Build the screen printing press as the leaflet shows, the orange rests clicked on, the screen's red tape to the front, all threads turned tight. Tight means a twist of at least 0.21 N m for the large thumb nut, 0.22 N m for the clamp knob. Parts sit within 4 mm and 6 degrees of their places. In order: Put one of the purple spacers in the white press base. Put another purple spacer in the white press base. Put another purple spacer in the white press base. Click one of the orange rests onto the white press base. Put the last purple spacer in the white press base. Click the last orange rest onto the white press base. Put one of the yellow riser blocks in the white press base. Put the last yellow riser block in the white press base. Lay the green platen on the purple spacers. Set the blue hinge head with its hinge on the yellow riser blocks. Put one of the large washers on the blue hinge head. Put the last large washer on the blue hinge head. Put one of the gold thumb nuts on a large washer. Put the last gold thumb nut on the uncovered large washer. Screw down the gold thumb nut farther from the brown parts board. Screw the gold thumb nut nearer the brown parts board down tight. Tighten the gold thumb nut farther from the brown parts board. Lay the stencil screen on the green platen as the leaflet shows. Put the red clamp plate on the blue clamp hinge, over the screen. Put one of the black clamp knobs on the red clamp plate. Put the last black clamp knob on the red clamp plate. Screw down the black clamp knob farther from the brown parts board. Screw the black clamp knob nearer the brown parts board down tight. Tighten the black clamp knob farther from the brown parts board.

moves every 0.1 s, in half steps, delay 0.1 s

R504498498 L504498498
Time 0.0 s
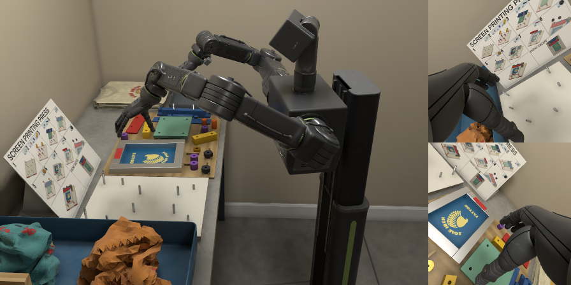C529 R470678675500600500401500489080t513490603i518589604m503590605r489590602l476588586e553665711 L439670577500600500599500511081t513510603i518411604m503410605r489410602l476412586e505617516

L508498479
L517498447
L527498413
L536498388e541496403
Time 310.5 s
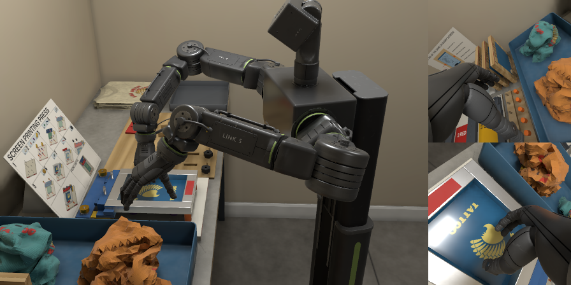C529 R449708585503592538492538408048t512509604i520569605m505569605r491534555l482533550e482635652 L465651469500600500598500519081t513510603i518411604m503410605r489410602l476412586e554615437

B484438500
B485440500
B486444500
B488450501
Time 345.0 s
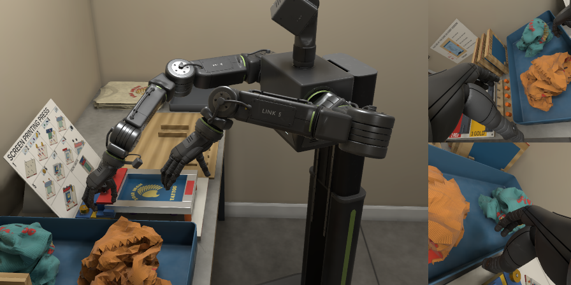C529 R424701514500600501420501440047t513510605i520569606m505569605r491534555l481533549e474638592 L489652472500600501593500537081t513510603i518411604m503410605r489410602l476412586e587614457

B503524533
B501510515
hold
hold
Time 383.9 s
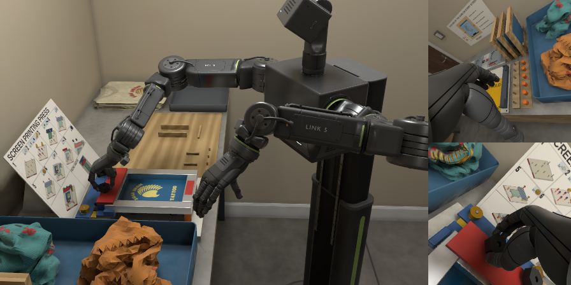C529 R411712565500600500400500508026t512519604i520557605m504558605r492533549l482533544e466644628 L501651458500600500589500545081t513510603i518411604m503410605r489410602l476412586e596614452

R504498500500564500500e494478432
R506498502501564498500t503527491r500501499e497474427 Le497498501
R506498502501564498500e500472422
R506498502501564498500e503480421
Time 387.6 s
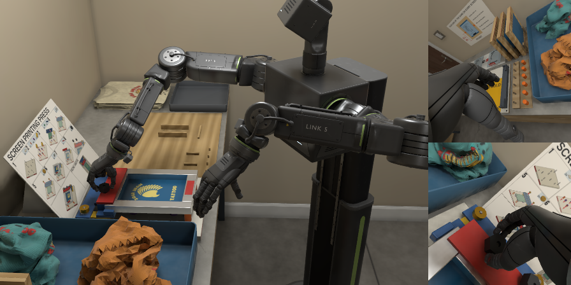C529 R411712565500600500401500486031t513517605i520560605m505562605r492533555l482533550e467636630 L501651458500600500589500545081t513510603i518411604m503410605r489410602l476412586e596614452

Rt501511498i500495499m499495499r500501499l500500499
Rt502523493i499490497m499490496r500500498l500500498
R503498502497510501500t503531489i498485496m500485495r500500497
R502498501497530501500t502526491i498487496m500488495l500500498
R502498501499550502500t502519494i498490497m500491497r500500498l501500498
R502498501500560500500r500500498
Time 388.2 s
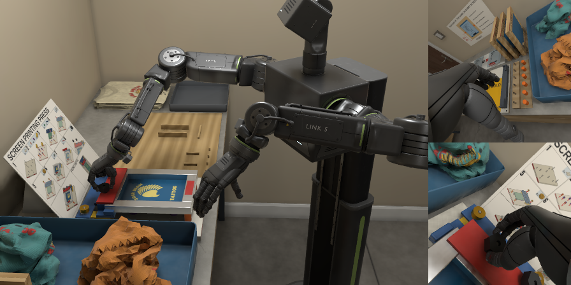C529 R412712565500600499400500496027t512520604i520559605m505560605r492533552l482533547e466637628 L501651458500600500589500545081t513510603i518411604m503410605r489410602l476412586e596614452

R502498501500564500500r500500498l500500498
R503498502500564500500r500500498l500500498
R503498502500564500500t505523493i498489497m500489496r500500498
R503498502500564500500t506525492i498487497m500487496r500501498l500501498e499504435
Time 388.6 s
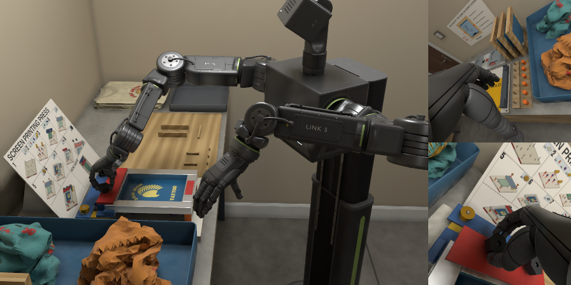C529 R412712565500600499406500534027t510520604i520559605m505561605r492533550l482533545e465639620 L501651458500600500589500545081t513510603i518411604m503410605r489410602l476412586e596614452

R503498502501564498500t507528490i498486496m500486495e502492426
R503498502501564498500t508528490e506488421
R503498502500556500500r499501499l500501499e508490432
R503498502502540501500t511527490i497486496m499485495
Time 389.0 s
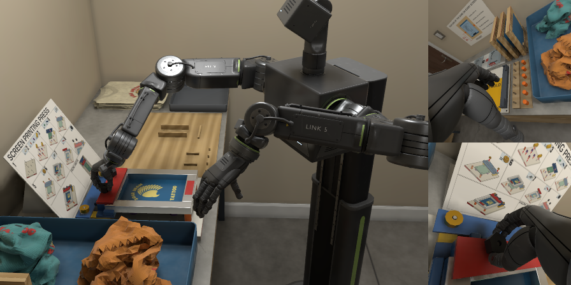C529 R411712565500600499425501566026t508521603i521559605m506561605r492534548l482534544e466637608 L501651458500600500589500545081t513510603i518411604m503410605r489410602l476412586e596614452

R505498503500528500500e504500460
R505498503500520500500
R505498503500520500500t514527490m498485494r500501499
R502498504500494500500
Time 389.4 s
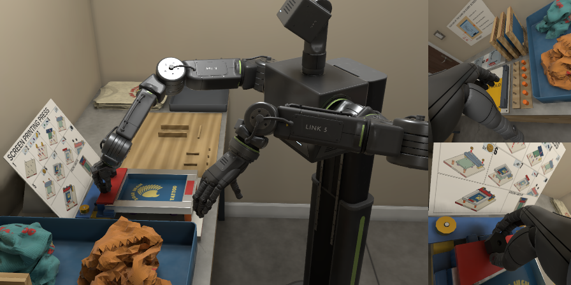C529 R411712565500600499437500578026t507521603i521559605m506561605r491535548l482535543e467637604 L501651458500600500589500545081t513510603i518411604m503410605r489410602l476412586e596614452

hold
Rt515527489i497485495
hold
hold
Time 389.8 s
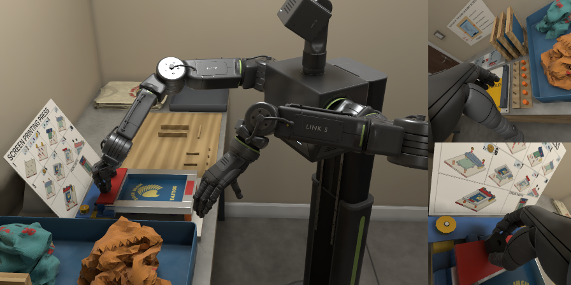C529 R412712565500600499434500575026t509521604i521559605m505560604r491536547l482535543e467636605 L501651458500600500589500545081t513510603i518411604m503410605r489410602l476412586e596614452

R502496501t508516496i498491498m500492498
Rt501502500i500499500m500499500
Rt500499500i500501500m500501500e502498489
R503494502t500499500i500502500m500501500
R503494502500502500500t501499500i499502500m500502500
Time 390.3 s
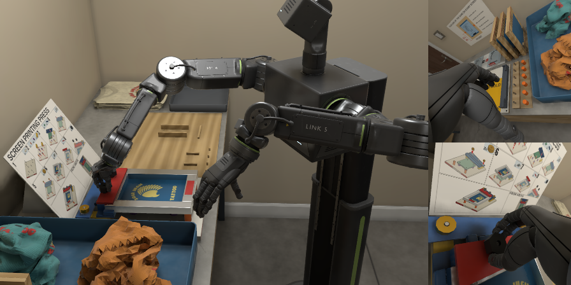C529 R411712565500600499434500575030t508519604i521560605m505562605r491536547l482535543e467636605 L501651458500600500589500545081t513510603i518411604m503410605r489410602l476412586e596614452

R502490504500500500500t501498500i500502500m500502500
R495478516500488500500t502491500i499508500m500508500r500499502l500500501e500478514
R486464534500472500500t503487500i499513500m500513500r500498505l500498504e498466544
R475458555500448500500t503484500i499516500m500517500r500500504l500499503e497464586
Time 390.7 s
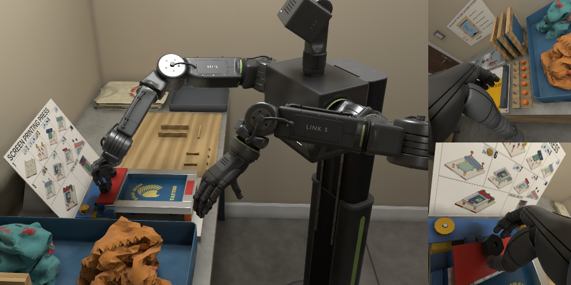C529 R411709567500600500429500571046t510511604i521569605m505570605r492534549l482534544e467632608 L501651458500600500589500545081t513510603i518411604m503410605r489410602l476412586e596614452

R469462575500430500500t502487500r500500502l501498503
R470466585500420500500i500506500m501505500r500500502l501499503e507492642
R475468588500416500500e517514653
R480466587500414500500r500500502e528524650
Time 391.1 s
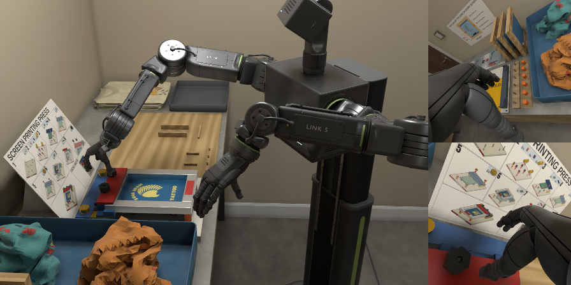C529 R406703578500600500408500539069t512499604i520580605m505581605r492534552l482533548e467628624 L501651458500600500589500545081t513510603i518411604m503410605r489410602l476412586e596614452

R486466586499414502500r500500502l500500501
R496466585499414502500l500500501
R503466585499414502500r500500502l500500501
R511466583500414500500
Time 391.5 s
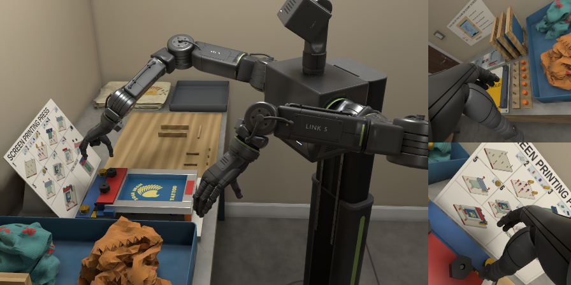C529 R404697595501600500402501482070t512498604i520581605m506581605r492534555l482533549e475632654 L501651459500600500589500545081t513510603i518411604m503410605r489410602l476412586e596614452

R517466582500414500500
R523466579500414500500
R529466578499412502500
R539466577499412502500
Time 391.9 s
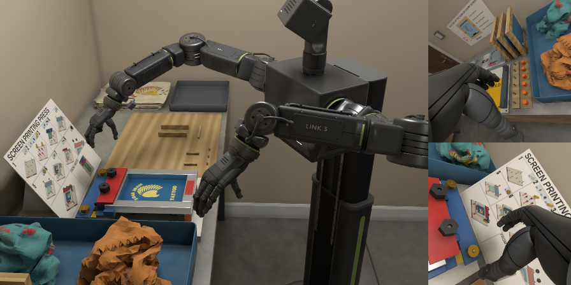C529 R407692607501600500419501441070t512498604i520581605m506581605r492534556l482533550e482634664 L501651459500600500589500545081t513510603i518411604m503410605r489410602l476412586e596614452

R548466573497414501500
R551468568498418499500
R551472561500424500500
R547476549500436500500
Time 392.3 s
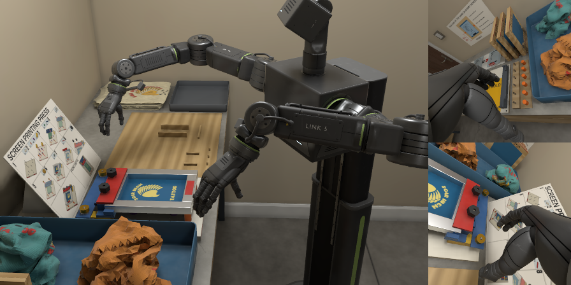C529 R415686621499600500462500407070t512498604i520581605m506581605r492534556l482533550e489638673 L501651459500600500589500545081t513510603i518411604m503410605r489410602l476412586e596614452

R539482536501452498500
R527488522499470497500
hold
hold
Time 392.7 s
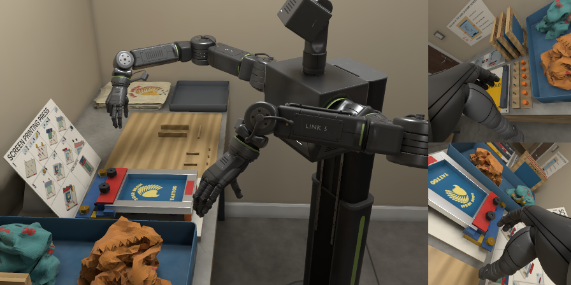C529 R420684626499600499483499401070t512498604i520581605m506581605r492534556l482533550e491639674 L501651459500600500589500545081t513510603i518411604m503410605r489410602l476412586e596614452

hold
hold
hold
hold
